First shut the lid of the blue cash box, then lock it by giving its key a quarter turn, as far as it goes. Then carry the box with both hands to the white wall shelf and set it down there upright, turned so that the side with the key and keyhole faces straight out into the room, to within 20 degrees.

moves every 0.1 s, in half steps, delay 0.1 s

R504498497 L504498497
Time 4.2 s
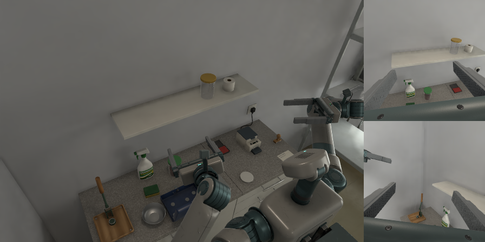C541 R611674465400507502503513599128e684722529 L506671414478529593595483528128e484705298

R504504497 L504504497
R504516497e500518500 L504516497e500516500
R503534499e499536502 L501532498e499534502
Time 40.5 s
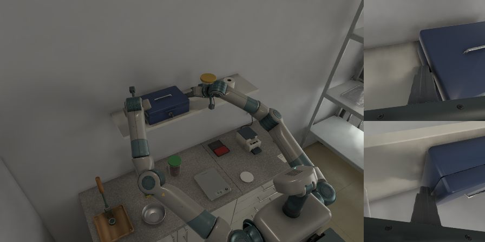C541 R504727565436555554423456454000e620732518 L445728530496571570593477529000e470734421

R505498498500500500500 L506496497500500500500
hold
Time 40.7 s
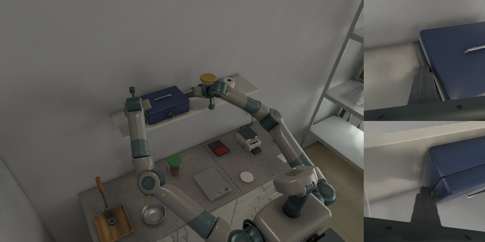C541 R504727565436555554423456454000e621732518 L445728530496571570593476529000e470735420

hold
R504498497
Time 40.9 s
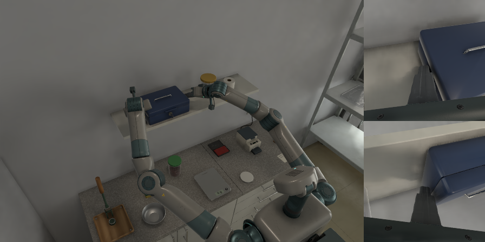C541 R504727565437555555422456454000e620731518 L445728530495571570593477530000e470734420

hold
hold
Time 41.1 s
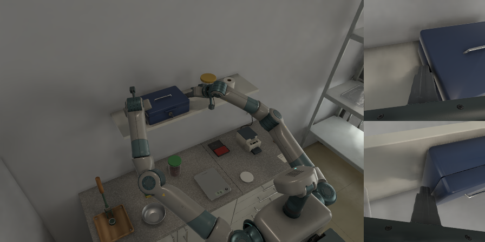C541 R504727565437555554423456454000e620732518 L445728530495571570593477530000e470734421

R510498499499498502500 L502496497
R515496502499496502500 L497496494503504499500
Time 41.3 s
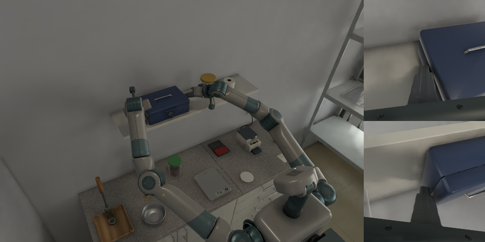C541 R504727565436555554423456454000e620732518 L445728530496571570593477530000e470734421

R527494501500494504500 L490492485504506497500
R535488499499492506500 L487486474504508497500
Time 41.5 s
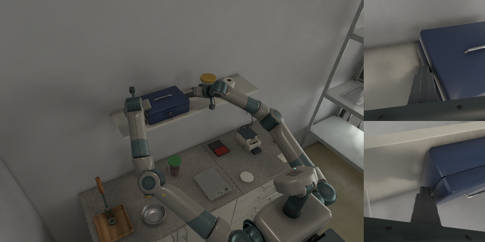C541 R505727565435555553424455453000e622732519 L445728530497571571593476528000e470735420

R545472481 L493470455
R554454461 L508452436
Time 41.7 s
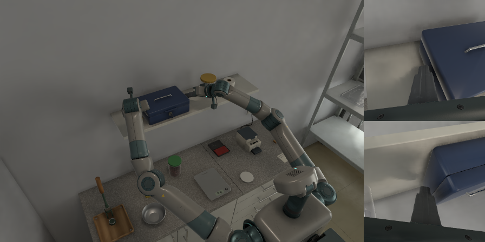C541 R507726565434554552425454452000e624733520 L443728528498570571593475527000e469734419

R565442433 L526444412
R574444413 L539444393
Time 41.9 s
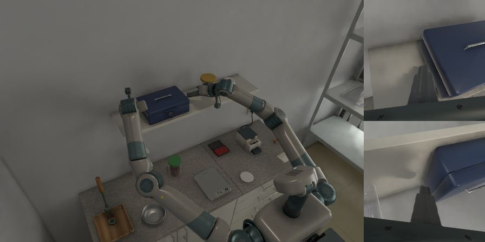C541 R510724563433554551426453451000e628732521 L443725524500570572593475525000e468734416

R578454397 L548454380
R580462389 L556462375
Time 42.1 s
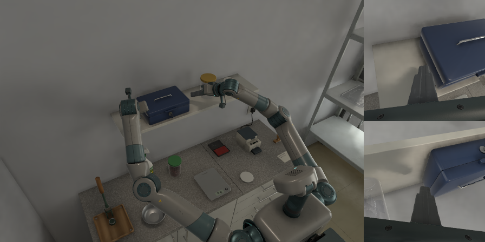C541 R516719556432553551426453451000e633729522 L446720516499570572593475525000e465733411

R581468387e547476501 L560468373
R579472386498500499540e541478500 L560472376499502497540
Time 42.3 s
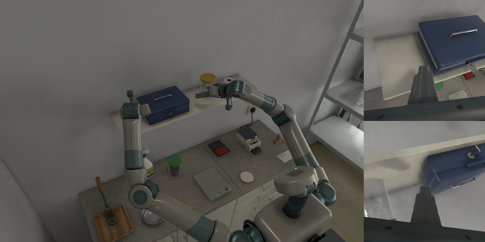C541 R522715547432553551426453451000e638727522 L450716506499569572593475525000e462734404

R575474395498500499540 L555472384499502497540
R565478408498500499540 L549476399499502497540
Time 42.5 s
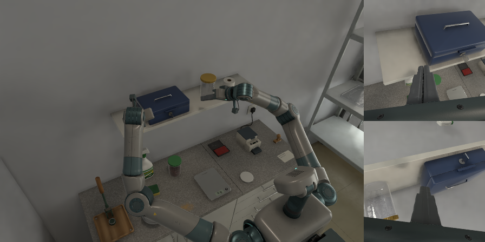C541 R529713538432553551426453451000e642725522 L454714495499569572593475525015e459735396

R552482428498500499540 L539482421498502499540
R537486450498498499540 L529488443498502499534
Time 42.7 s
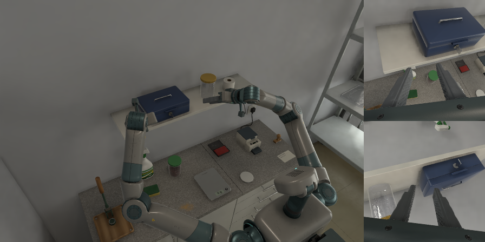C541 R534711530432553551426453451040e645723522 L458712486499569572593475525055e457736391

R523492471498498499520 L519492470
L511496485498500499500e500494491
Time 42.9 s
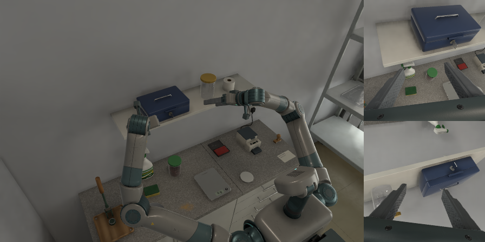C541 R538710525432553551427453451080e647721521 L461711481500569572593475525089e456736388

hold
hold
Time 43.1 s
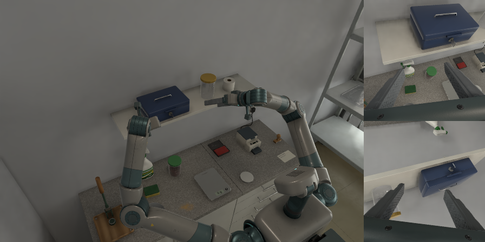C541 R539709523432553550427453451090e647721521 L462711479500569572593474525089e456736387

hold
R505498496 L504496497
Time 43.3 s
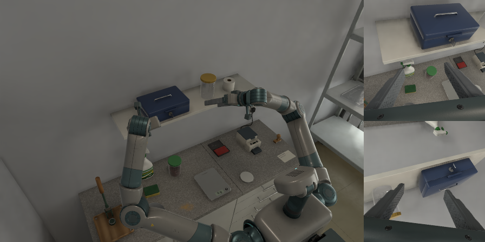C541 R539709524432554550427453451090e647721521 L462711479500570572593474525089e456735386

hold
hold
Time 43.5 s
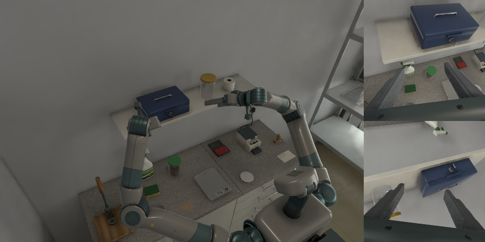C541 R539709523432554550427453451090e647721521 L462711479500570572593474525089e456735386

hold
hold
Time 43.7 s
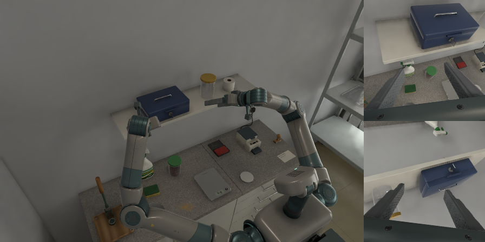C541 R539709523432554550427453451090e647721521 L462711479500570572593474525089e456735386

hold
hold
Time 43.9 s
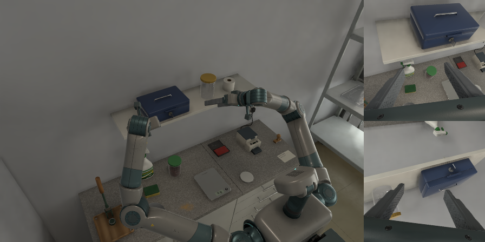C541 R539709523432554550427453451090e647721521 L462711479500570572593474525089e456735386

hold
hold
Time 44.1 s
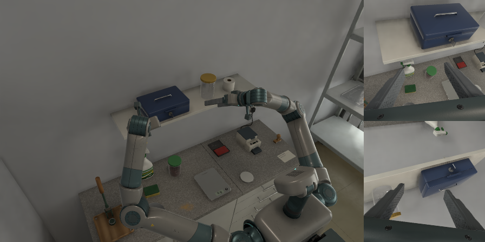C541 R539709523432554550427453451090e647721521 L462711479500570572593474525089e456735386

hold
hold
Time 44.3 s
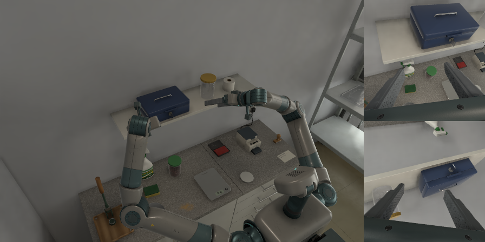C541 R539709523432554550427453451090e647721521 L462711479500570572593474525089e456735386

done
